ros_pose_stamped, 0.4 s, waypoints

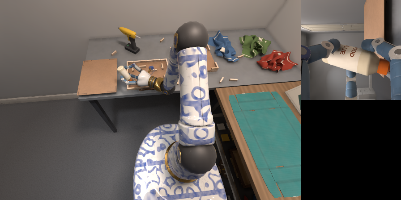R 531 229 106, 51 86 -5, -45 22 -87, 42, tips 0 -27 146, 23 14 146, -29 18 146. Base. Head -6 60. Camera 6 144 701, 49 -5 -87, -10 -100 0
pose: {position: {x: 0.5315, y: 0.2286, z: 0.1056}, orientation: {x: -0.625, y: 0.366, z: -0.006, w: 0.690}}
gripper: {position: 0.0424}
thumb: {thumb_x: 0.0000, thumb_y: -0.0273, thumb_z: 0.1460}
index: {index_x: 0.0229, index_y: 0.0139, index_z: 0.1460}
middle: {middle_x: -0.0286, middle_y: 0.0176, middle_z: 0.1462}
base: {forward: 0.0000, left: 0.0000, turn_left: 0.000}
head: {pan: -0.099, tilt: 1.052}

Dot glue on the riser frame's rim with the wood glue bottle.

pose: {position: {x: 0.5146, y: 0.2134, z: 0.0924}, orientation: {x: -0.623, y: 0.366, z: -0.006, w: 0.691}}
gripper: {position: 0.0278}
thumb: {thumb_x: 0.0000, thumb_y: -0.0244, thumb_z: 0.1455}
index: {index_x: 0.0200, index_y: 0.0148, index_z: 0.1454}
middle: {middle_x: -0.0198, middle_y: 0.0112, middle_z: 0.1439}
